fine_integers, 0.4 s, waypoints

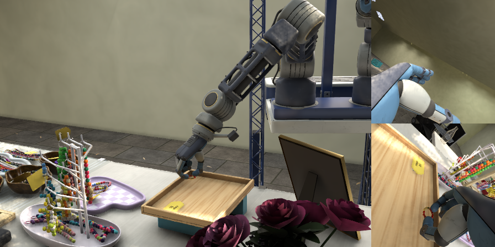R 672 -471 92, 1 -2 -100, 61 -79 2, 6, tips 14 25 90, 15 52 91, 5 37 57, -9 35 51. L 667 -73 581, 53 -84 15, -77 -54 -34, 81, tips 13 10 103, 18 -89 104, 3 -89 105, -11 -90 102. Camera 1799 -338 583, -95 -12 -28, -11 99 -4
67242,-47090,9231,29552,10084,86,612,1417,2540,8993,1488,5171,9148,538,3652,5732,-858,3501,5074,66734,-7297,58070,13898,-11168,19548,8060,1259,1026,10333,1775,-8897,10428,334,-8946,10526,-1057,-9014,10208

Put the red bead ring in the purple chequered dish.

65380,-53524,11449,30427,7340,759,364,1428,2687,8943,1477,4957,9055,535,3653,5722,-856,3504,5065,66738,-7303,58067,13885,-11165,19555,8060,1259,1026,10333,1775,-8897,10428,334,-8946,10526,-1057,-9014,10208
